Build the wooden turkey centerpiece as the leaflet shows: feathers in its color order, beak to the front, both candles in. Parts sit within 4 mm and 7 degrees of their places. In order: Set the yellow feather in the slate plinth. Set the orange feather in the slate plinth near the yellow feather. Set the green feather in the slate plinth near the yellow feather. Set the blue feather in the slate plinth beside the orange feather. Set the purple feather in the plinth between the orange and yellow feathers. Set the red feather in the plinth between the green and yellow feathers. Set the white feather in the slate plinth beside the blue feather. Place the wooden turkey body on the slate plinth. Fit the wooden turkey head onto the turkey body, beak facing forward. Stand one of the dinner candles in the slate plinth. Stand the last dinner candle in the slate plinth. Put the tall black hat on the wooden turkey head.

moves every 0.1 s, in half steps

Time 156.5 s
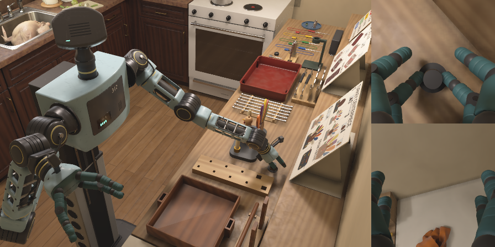C539 R453657370576524439435513425112t519434631i519566631m481566631r481434631e381714404 L601786536553582521537499407051t519533631i519467631m481481633r481519633e503719550

L498490504
L498478504
L496458504
L496440504500502500500
L494418508500506500500
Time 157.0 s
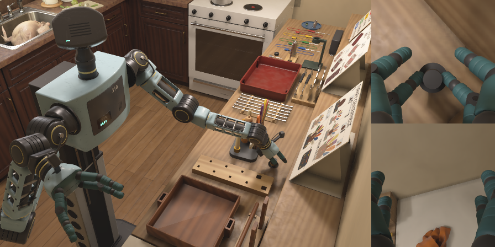C539 R453657370576524439435513425112t519434631i519566631m481566631r481434631e381714404 L601778536553582520536499407051t519533631i519467631m481480633r481518633e501722552

L492402514500510500500
L489388522500514500500
L487378526500518500500e495510536
L485372528500522500500
L485368528502524500500
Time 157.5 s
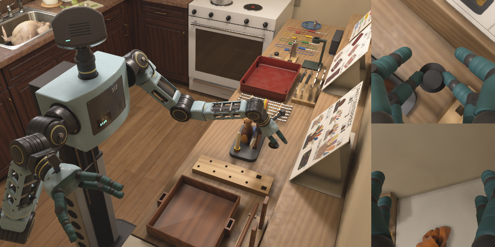C539 R453657370576524439435513425112t519434631i519566631m481566631r481434631e381714404 L599752540556582513523499403051t519533631i519467631m481480633r481518633e498726559

L485368528502524500500
L485368528500522500500
L485372532500522500500
L481378537500524502500
L474398551500524502500e521476537
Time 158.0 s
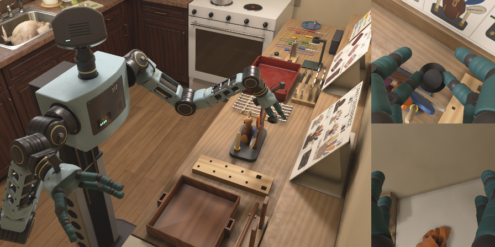C539 R453657370576524439435513425112t519434631i519566631m481566631r481434631e381714404 L595723547558582502505499400051t519533631i519467631m481480633r481518633e502722564

L464422567500524502500
L453456587500522500500
L443486602500524500500
L439516608500522500500
L443538604500522502500
